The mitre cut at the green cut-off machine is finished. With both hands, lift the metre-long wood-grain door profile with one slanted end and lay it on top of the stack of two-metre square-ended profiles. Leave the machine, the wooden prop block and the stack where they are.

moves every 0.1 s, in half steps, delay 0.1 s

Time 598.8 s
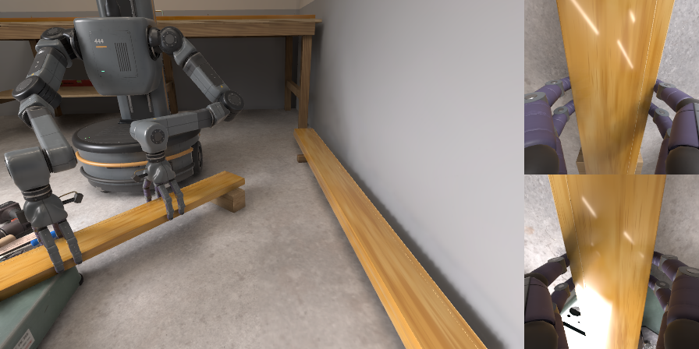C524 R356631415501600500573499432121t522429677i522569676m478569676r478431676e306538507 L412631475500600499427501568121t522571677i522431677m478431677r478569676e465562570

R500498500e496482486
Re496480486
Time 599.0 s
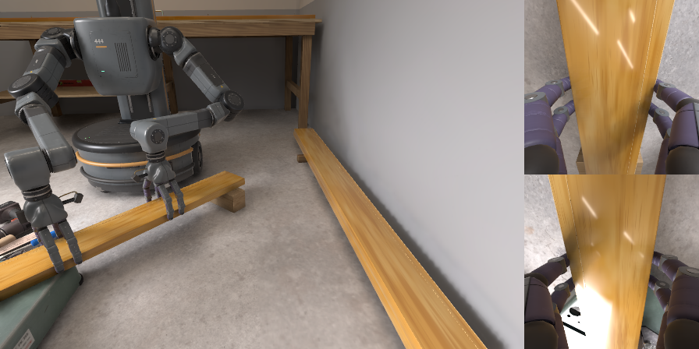C524 R356631415501600500573499432121t522429677i522569676m478569676r478431676e305536506 L412631475500600499427501568121t522571677i522431677m478431677r478569676e465562570

Re497478488
Re501478489
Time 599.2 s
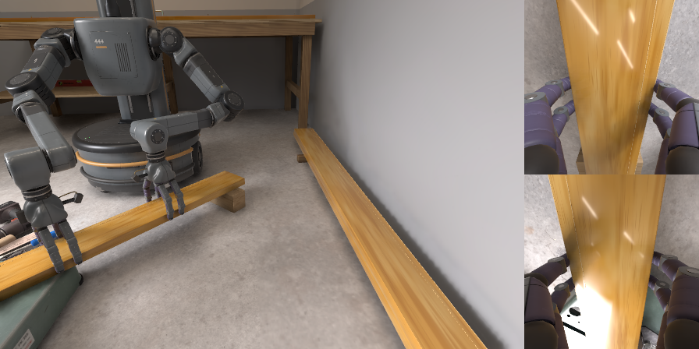C524 R356631415501600500573499432121t522429677i522569676m478569676r478431676e304534505 L412631475500600499427501568121t522571677i522431677m478431677r478569676e465562570

R501492502e495480489 L501492502
R503472503e478478487 L503474503
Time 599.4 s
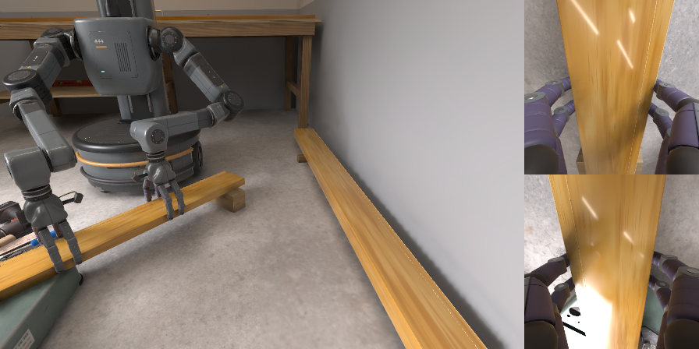C524 R356631415501600500573499432121t522429677i522569676m478569676r478431676e303532504 L412631475500600499427501568121t522571677i522431677m478431677r478569676e465562570

R511454511e463478487 L511454511
R526444526e457478487 L526444526
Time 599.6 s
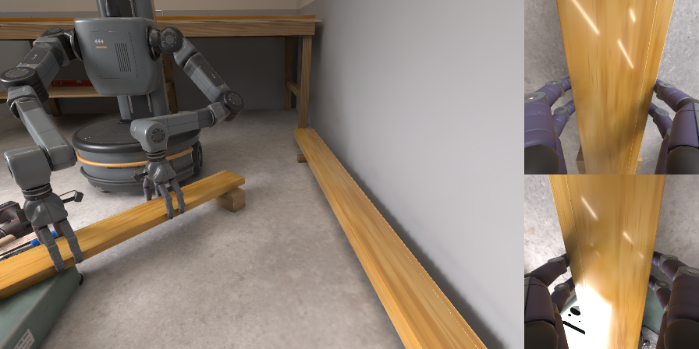C524 R356630415500600500573500432121t522429677i522569676m478569676r478431676e301530503 L412630476500600500427500568121t522571677i522431677m478431677r478569676e465562570

R541450547e460484488 L543448544
R556460562e471488491 L560458561
